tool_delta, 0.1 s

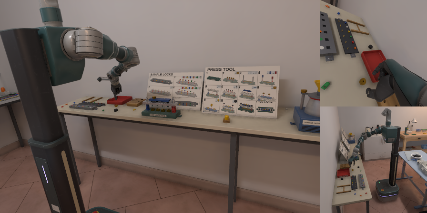R -376 381 1460, 2 100 0, -22 1 98, 28, tips 15 17 124, 15 76 126, 6 44 74, -10 40 66, -22 39 60. Base. Camera 457, -2 31 95, 100 8 0

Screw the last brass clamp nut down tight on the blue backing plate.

R504505526499501497499t500500500i501500500m500500500r500500499l500500500 B500500500
